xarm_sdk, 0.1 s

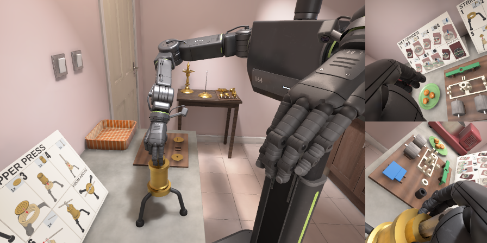R 475 -73 214, -1 -1 -100, 53 85 -2, 32, tips 11 17 104, 20 61 105, 5 63 105, -8 34 48, -18 35 43. L 454 345 472, 0 0 -100, -100 0 0, 81, tips 13 10 103, 18 -89 104, 3 -90 105, -11 -90 102, -24 -88 86. Base. Camera 669 478 599, -40 -82 -40, -91 42 4
right.set_servo_cartesian([474.7, -72.7, 214.3, -179.1, -0.1, 147.9])
right.set_gripper_position(338)
right.move_thumb(10.8, 17.0, 104.3)
right.move_index(20.5, 60.5, 105.2)
right.move_middle(4.8, 62.7, 105.2)
right.move_ring(-8.4, 34.5, 48.1)
right.move_little(-18.3, 34.7, 43.5)
left.set_servo_cartesian([453.8, 345.1, 472.2, 179.8, -0.1, -90.0])
left.set_gripper_position(850)
left.move_thumb(12.6, 10.4, 103.3)
left.move_index(17.7, -89.1, 104.2)
left.move_middle(3.4, -89.6, 105.2)
left.move_ring(-10.5, -90.1, 102.1)
left.move_little(-23.7, -87.9, 85.7)
base.move(0.0, 0.0, 0.0)

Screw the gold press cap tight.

right.set_servo_cartesian([477.3, -72.7, 213.6, -179.9, 0.3, 114.4])
right.set_gripper_position(180)
right.move_thumb(12.8, 24.9, 103.3)
right.move_index(19.5, 56.5, 104.2)
right.move_middle(4.8, 57.7, 104.2)
right.move_ring(-8.4, 34.4, 48.1)
right.move_little(-18.1, 34.8, 43.3)
left.set_servo_cartesian([453.2, 344.3, 472.9, 179.9, 0.0, -90.0])
base.move(-0.1, 0.0, 0.0)
